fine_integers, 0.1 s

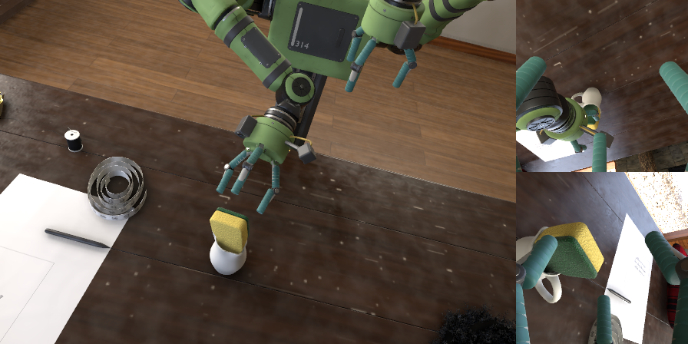R 658 -91 199, 85 -23 -47, 45 -12 88, 85. L 453 77 364, 0 0 -100, 0 100 0, 102. Camera 1067 -61 730, -67 -1 -74, -19 97 16
65820,-9103,19861,17090,13113,7870,8453,45311,7711,36393,-22,31412,-12,10200

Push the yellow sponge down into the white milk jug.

67182,-9405,20130,18714,14371,6668,5432,45365,7718,36366,-22,31416,-9,10200
